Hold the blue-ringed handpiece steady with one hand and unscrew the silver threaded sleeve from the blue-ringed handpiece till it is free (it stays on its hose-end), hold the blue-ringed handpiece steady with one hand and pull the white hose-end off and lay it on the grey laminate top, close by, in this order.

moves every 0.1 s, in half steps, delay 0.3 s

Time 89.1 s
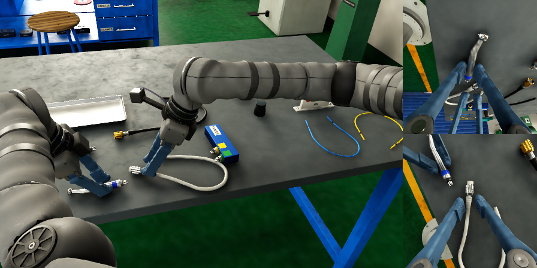C539 R476639392459591500500500600021e582591412 L452643380537590523470488595024e470576293

R578424485
R572436485499500499540 L500488500
R562450486499500499535 L500468497
R545464492 L502440487500500500503
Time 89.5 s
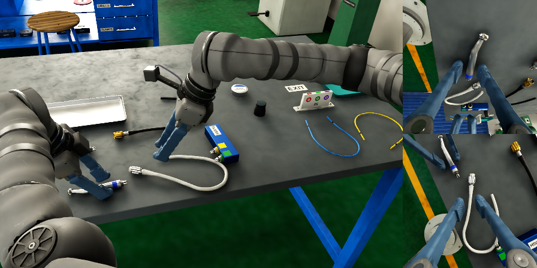C539 R484625390459591501501499600025e587584416 L452643380537590523470488595030e470576293

L503414475
L505400456499500499521
R504498499 L506394441e443472416
L509406435500500497537
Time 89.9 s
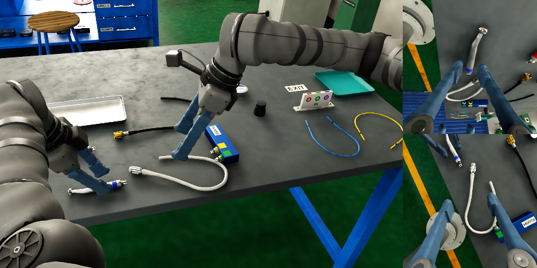C539 R494617388458591501501499600070e595578420 L453637379536590523470488595030e468574291

L508422439
L506446455
L504470473
hold
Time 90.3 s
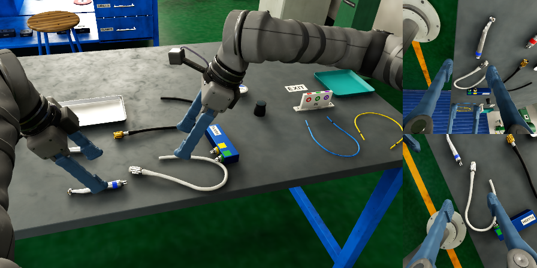C539 R495616388459591500501500600070e596577420 L454621370536590524470487595069e459569278

hold
hold
hold
hold
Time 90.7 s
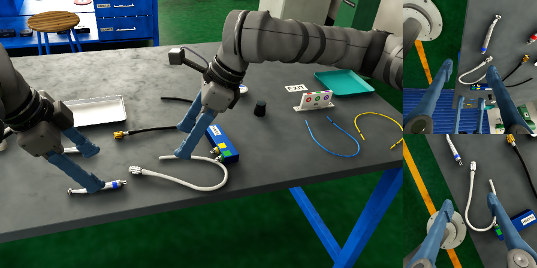C539 R495616388459591500501500600070e596577420 L454616366537590524470488595069e455567271

hold
hold
hold
hold
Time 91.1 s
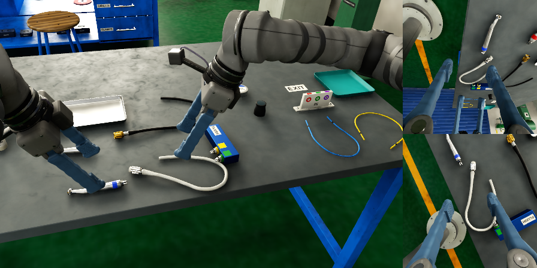C539 R495616388459591500501500600070e596577420 L454616366537590523470488595069e455567272

hold
hold
hold
hold
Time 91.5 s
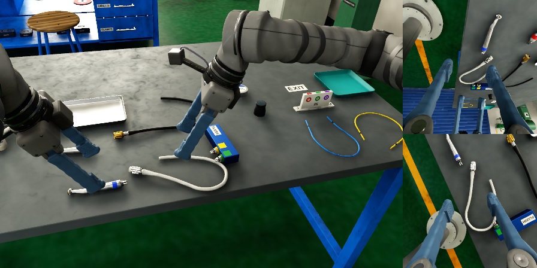C539 R495616388459591500501500600070e596577420 L454616366537590523470488595069e455567272

done
